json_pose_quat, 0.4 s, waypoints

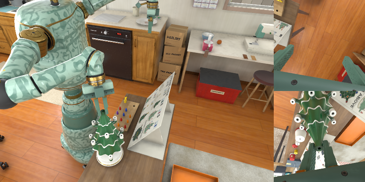R 393 -429 321, 18 -33 -93, 89 47 1, 17. L 517 230 429, 0 0 -100, 0 100 0, 110. Base. Camera 585 -862 824, -10 75 -65, 99 15 2
{"right": {"position": [0.393, -0.429, 0.321], "rotation": [0.166, 0.508, 0.840, -0.095], "gripper": 0.017}, "left": {"position": [0.517, 0.230, 0.429], "rotation": [0.001, 0.001, -1.000, 0.000], "gripper": 0.110}, "base": [0.000, 0.000, 0.000]}

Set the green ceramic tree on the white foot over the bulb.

{"right": {"position": [0.395, -0.430, 0.287], "rotation": [0.161, 0.527, 0.828, -0.103], "gripper": 0.000}}
